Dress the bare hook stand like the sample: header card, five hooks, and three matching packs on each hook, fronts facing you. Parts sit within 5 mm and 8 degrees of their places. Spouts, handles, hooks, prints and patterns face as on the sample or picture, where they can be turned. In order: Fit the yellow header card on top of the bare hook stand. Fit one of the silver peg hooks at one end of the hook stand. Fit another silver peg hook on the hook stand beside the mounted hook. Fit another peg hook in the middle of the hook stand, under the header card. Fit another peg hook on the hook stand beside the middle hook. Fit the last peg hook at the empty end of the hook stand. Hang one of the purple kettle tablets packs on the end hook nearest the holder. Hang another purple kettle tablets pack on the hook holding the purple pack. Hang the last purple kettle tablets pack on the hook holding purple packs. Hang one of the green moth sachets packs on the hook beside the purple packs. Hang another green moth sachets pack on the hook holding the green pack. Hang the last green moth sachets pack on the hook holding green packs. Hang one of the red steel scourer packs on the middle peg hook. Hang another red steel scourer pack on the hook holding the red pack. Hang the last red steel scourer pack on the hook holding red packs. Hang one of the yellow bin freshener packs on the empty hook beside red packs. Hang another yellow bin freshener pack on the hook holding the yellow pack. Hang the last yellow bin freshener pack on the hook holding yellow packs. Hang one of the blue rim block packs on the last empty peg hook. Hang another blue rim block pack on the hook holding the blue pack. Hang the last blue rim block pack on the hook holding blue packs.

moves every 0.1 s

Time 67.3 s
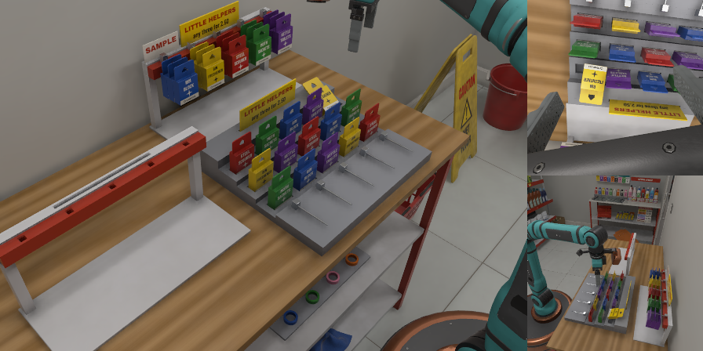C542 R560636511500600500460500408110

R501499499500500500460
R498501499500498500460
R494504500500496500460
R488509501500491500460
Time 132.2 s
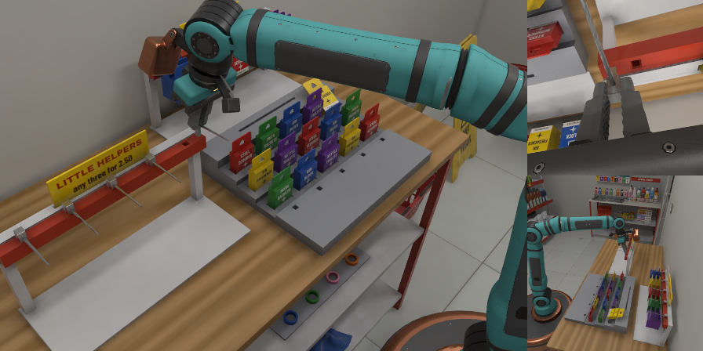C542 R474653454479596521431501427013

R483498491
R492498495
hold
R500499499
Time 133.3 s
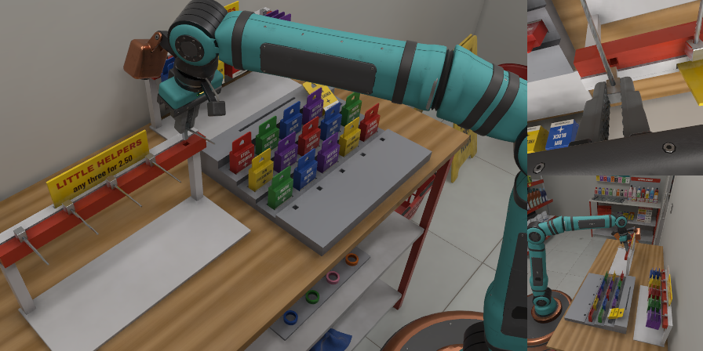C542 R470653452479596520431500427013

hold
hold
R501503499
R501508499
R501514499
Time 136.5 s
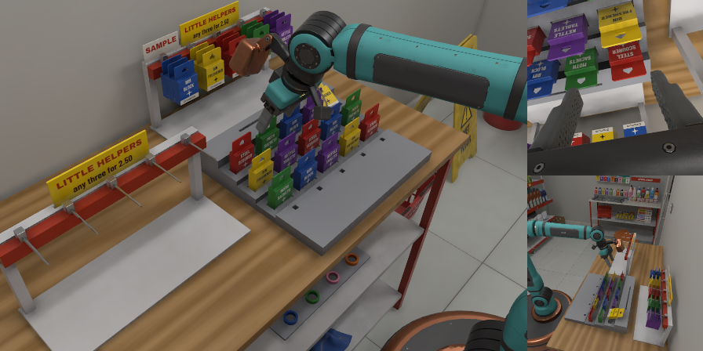C542 R515661468470591529431500428069

R556522520502500502500
R554526520502500502500
R552529520502500502500
R549531518503500502500
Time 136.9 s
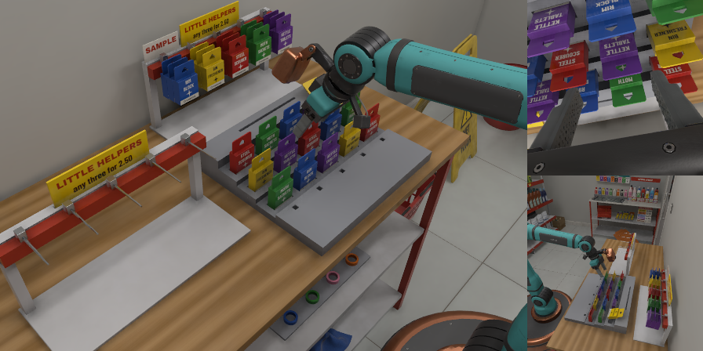C542 R534670476468590530431500427069

R544532516
R538531513502501501500
R530528511
R522522507502500501500
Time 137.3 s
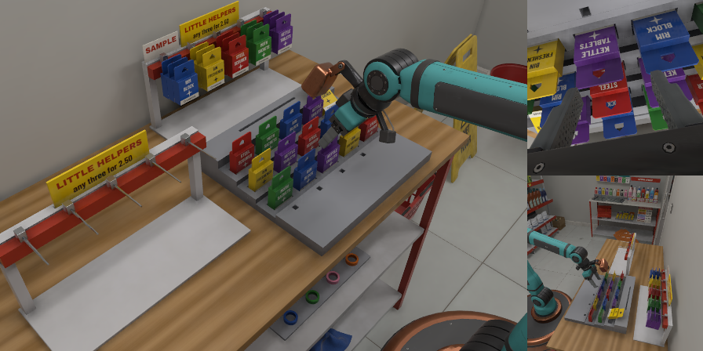C542 R548681482466588532431500428069

R515516505
R510510503501500500500
hold
hold
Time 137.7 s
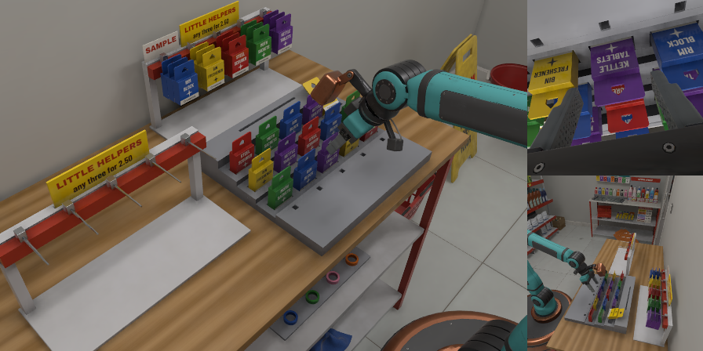C542 R552686483465588533431500427069

hold
hold
R499504501
R497510504
R494518507500500501500
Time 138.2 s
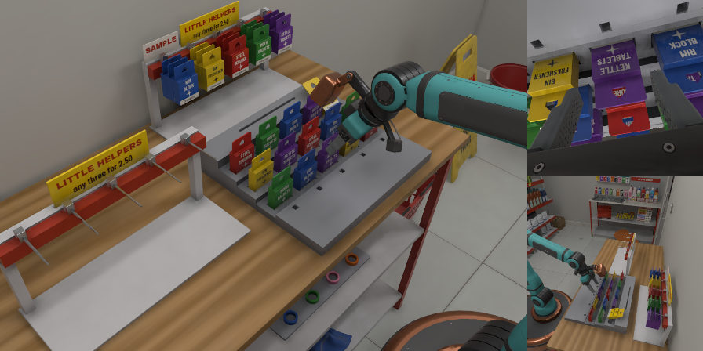C542 R552688484466588533431501428069

R491523509
R491524509
R492522508
R494516506
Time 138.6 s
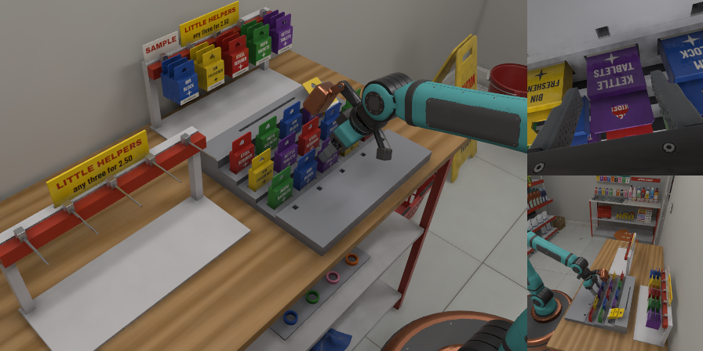C542 R548696487465588533431500428069

R496511504
hold
hold
hold
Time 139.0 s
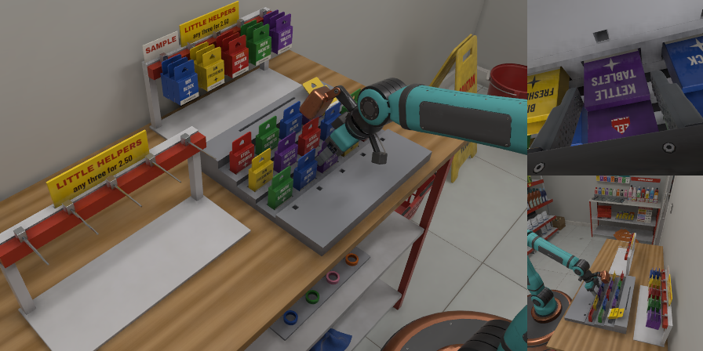C542 R547699488465587533431500428069

R501499499501500500497
hold
hold
R500499500500500500497
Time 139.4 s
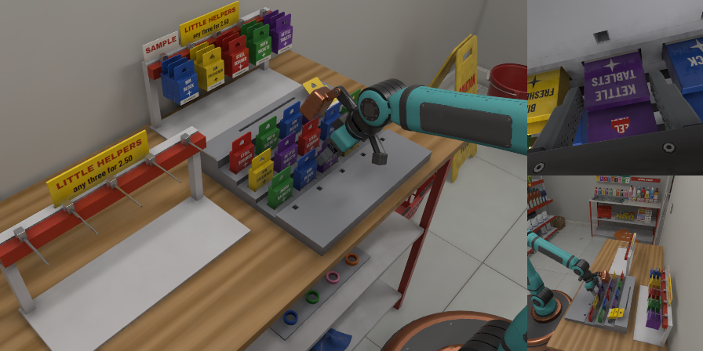C542 R547699488465587534431501428063

hold
R500499500500500500497
R501499499
R501499499500500501497
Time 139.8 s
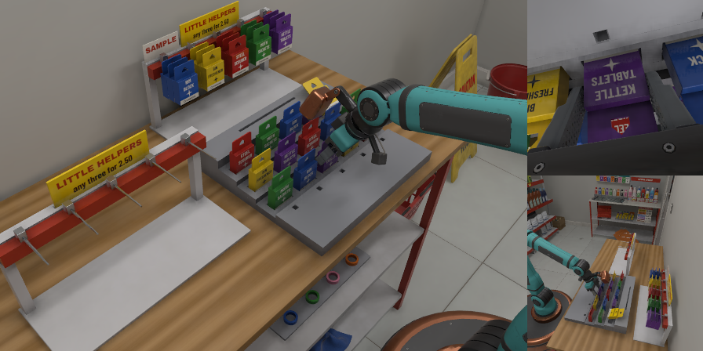C542 R547699488465587534431501428058

hold
R501499500500500500497
hold
hold
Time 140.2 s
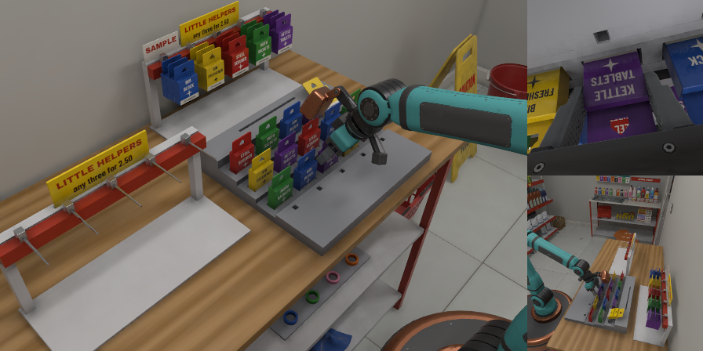C542 R547699488465587534431500428057

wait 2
R501491499
R501482499
R501467499
R500455499
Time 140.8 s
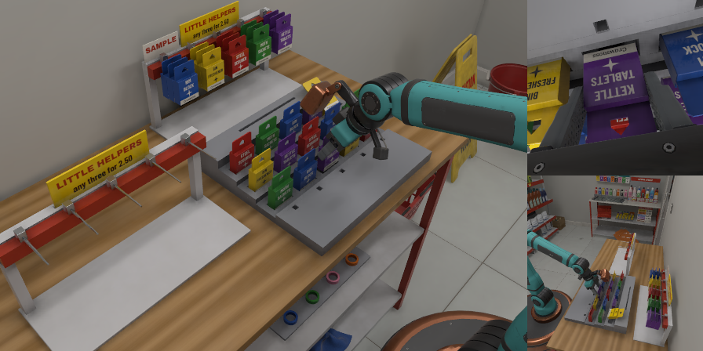C542 R547694488465587534431500428057

R499445498
R497440496
R491444490
R484452484
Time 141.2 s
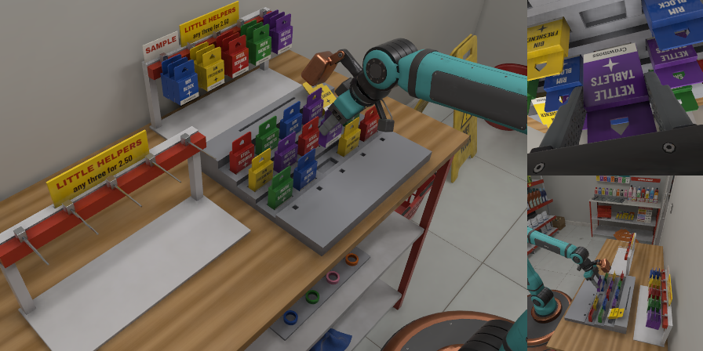C542 R546675487465587534431500428057

R473465475
R465477467
R458489461499500500500
R455498458
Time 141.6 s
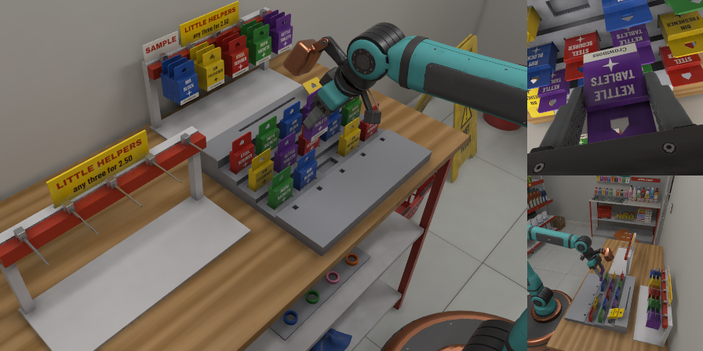C542 R535665476465587534431501428057

R453502457
R453504456
R453504456499499500500
R453504456
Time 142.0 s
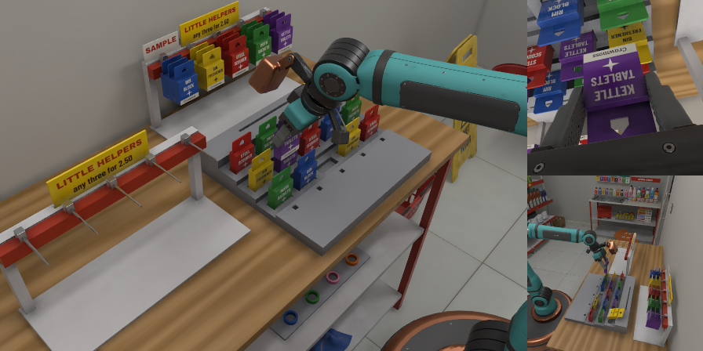C542 R518666461466588534431501428057

R452504456
R453503457499500500500
R456503459
R459503462
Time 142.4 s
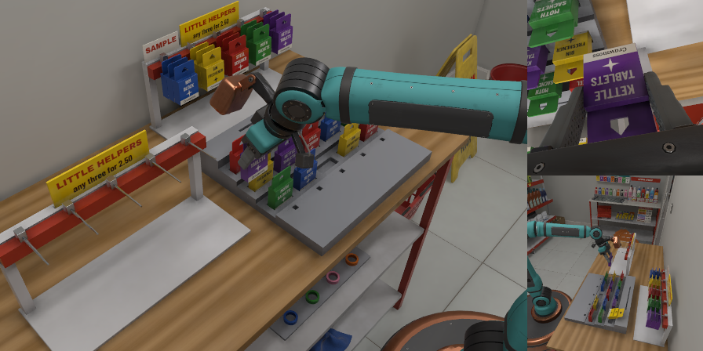C542 R502668446466588533431501428057

R465503468
R472502473
R480501481
R487500487499500500500
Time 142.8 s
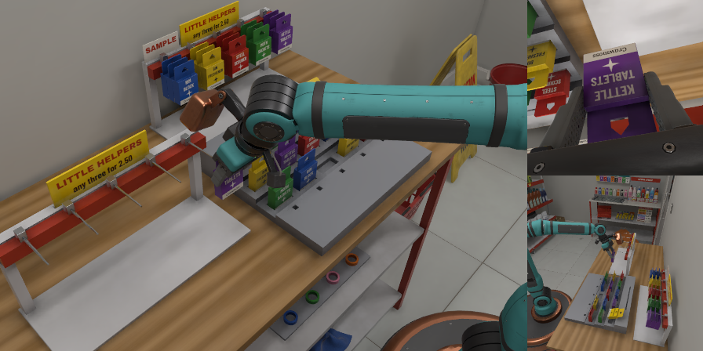C542 R491669436466588533431500428057

R493500493
hold
hold
hold
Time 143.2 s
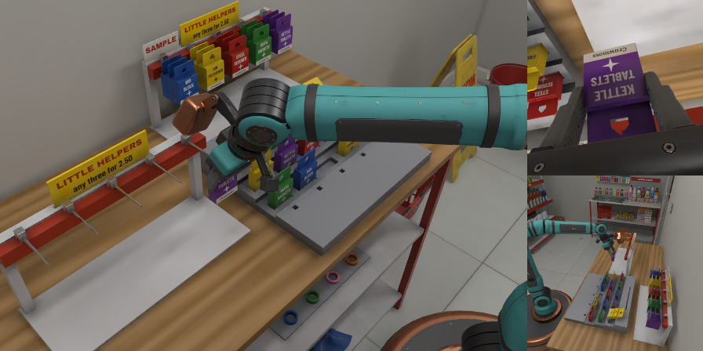C542 R489669434467589532431500428057

R496498505
R490499511501499501500
R483500517
R479500521
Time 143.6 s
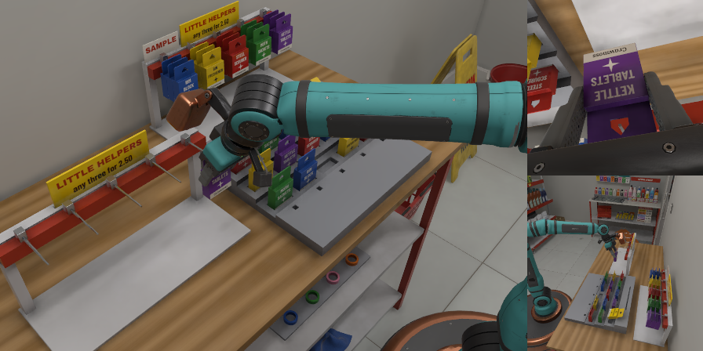C542 R484669438466588532432500427057

R478501522
R479502521
R484504517
R489504512
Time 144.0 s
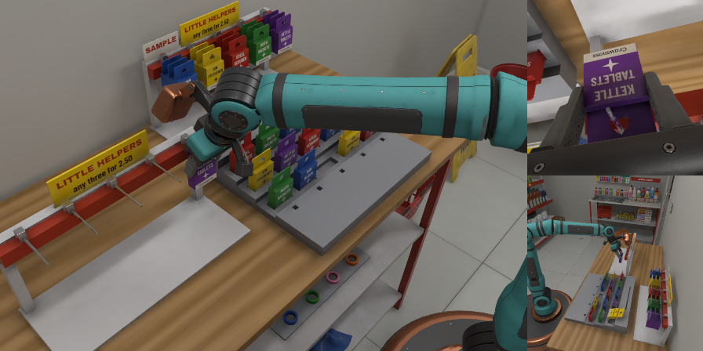C542 R477671445466588532432500427057

hold
R498500502
hold
hold
hold
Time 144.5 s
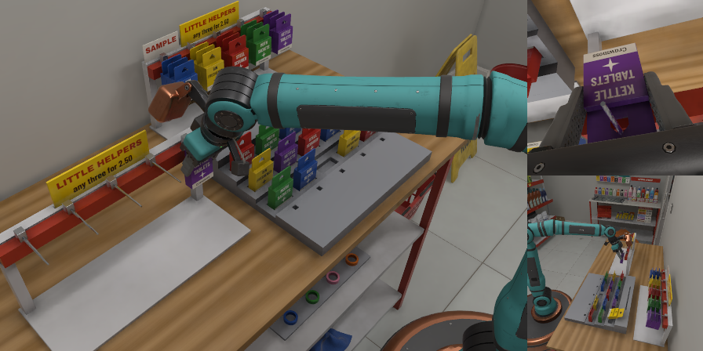C542 R476671446466588532432500427057

R501499500500501500512
hold
hold
hold
R502497499
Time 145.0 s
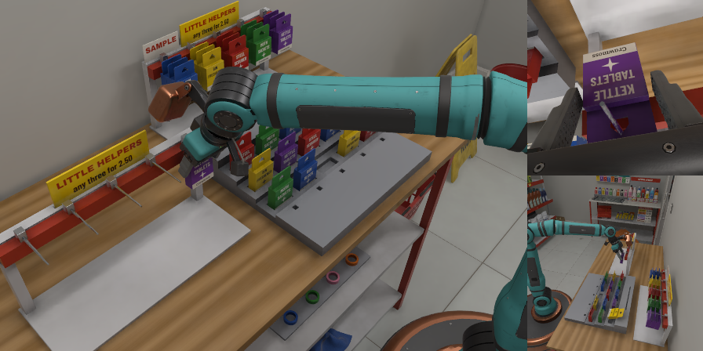C542 R476671446466588533431500428069

R504491497
R508482494
R513470489
R519460486
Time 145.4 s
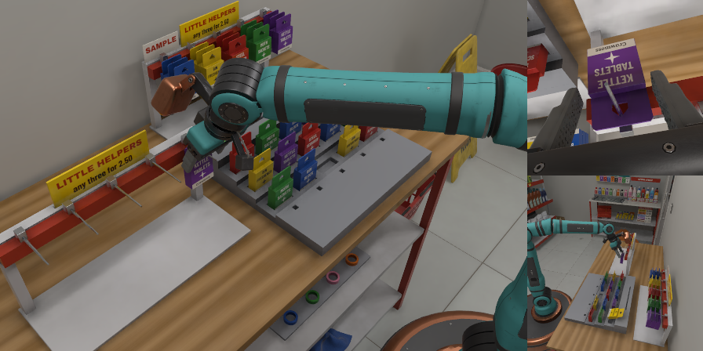C542 R479664443466588533431500428069

R526456488
R533459494
R538473504500500499500
R541488514499500499500
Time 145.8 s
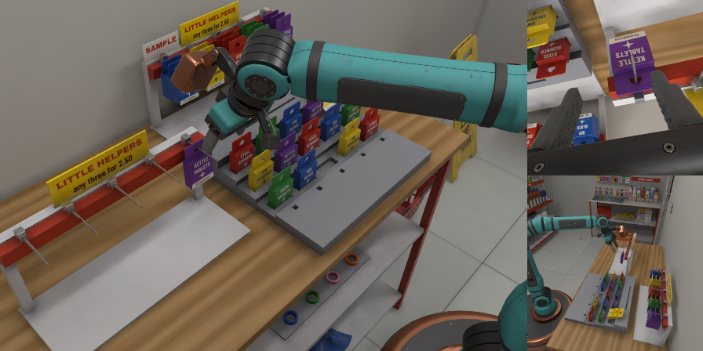C542 R490652442466588533431501428069

R542507525
R543520534499500499500
R542530539499500499500
R540535540499500498500
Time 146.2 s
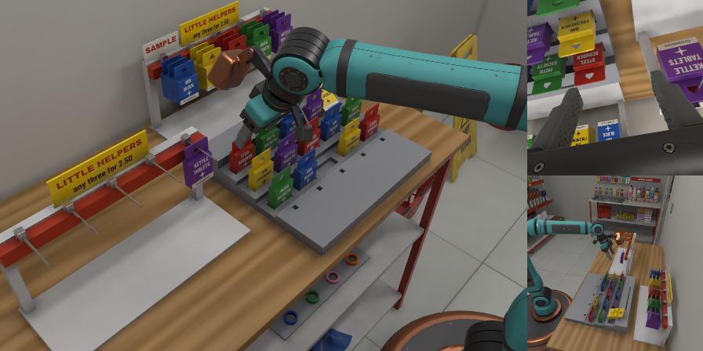C542 R505660454467589531431500427069

R539537540
R538537540499500499500
R537535539499500499500
R534533536
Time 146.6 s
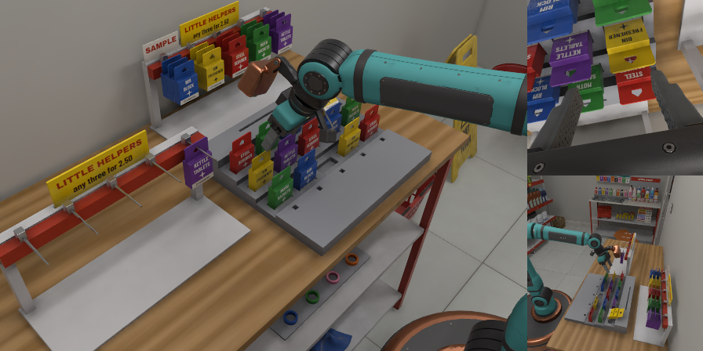C542 R517673469468590529431500427069

R530528531500500499500
R524523525
R518516518500501499500
R512511512
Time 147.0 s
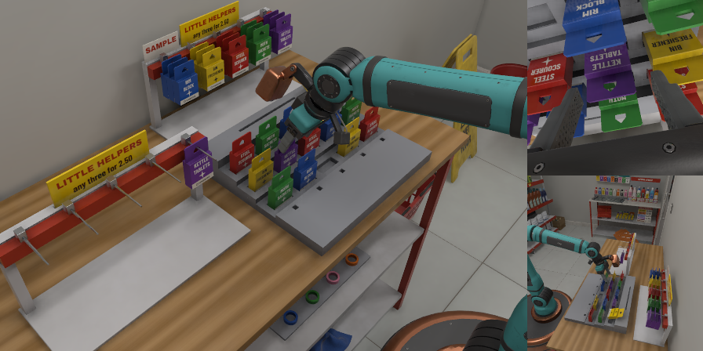C542 R525681478469591529431500427069

R507505506
R504501502
hold
hold
hold
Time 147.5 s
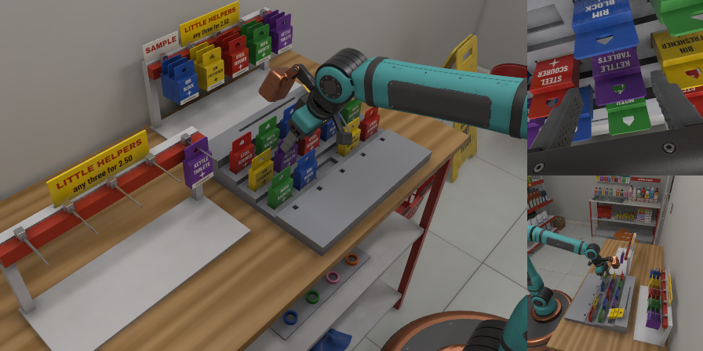C542 R526682479470591529431500428069

R499504501
R497510503
R494519506
R492524507
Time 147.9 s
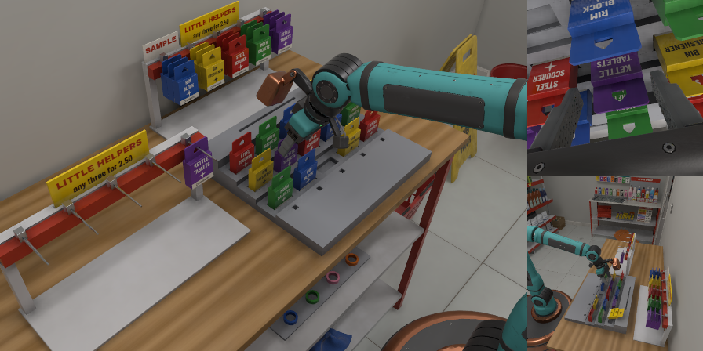C542 R525687480470591529431500428069

R492525508
R493522507
R495516505
R497512503
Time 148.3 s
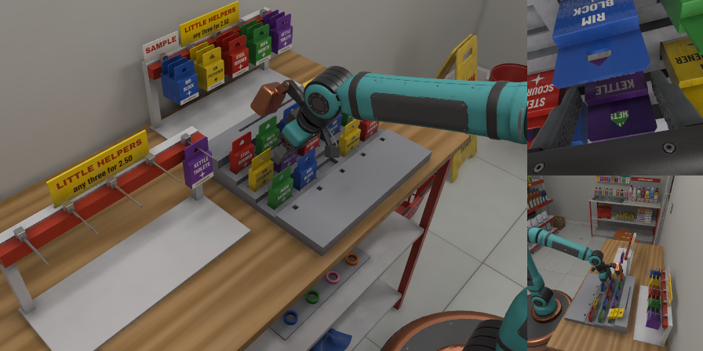C542 R522695483470591529431500428069

R499506502
hold
hold
R500499499500500500497
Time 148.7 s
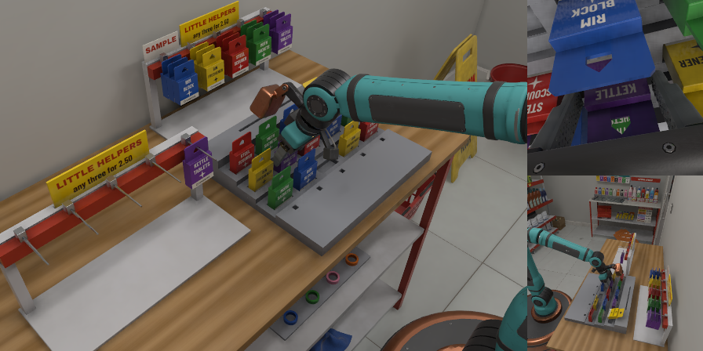C542 R522696483470591529431500428069

hold
R500498499500500500497
hold
R501498499500500500497
